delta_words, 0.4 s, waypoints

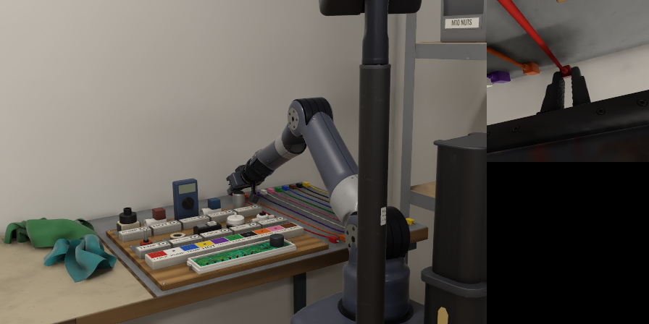R -49 513 1860, -45 57 69, -83 1 -55, 13. Base. Camera 547, -1 22 98, 100 3 0

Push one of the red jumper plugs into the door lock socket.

R up 83 near 17 tipaway 2 ccw 12 tipright 13 close 13
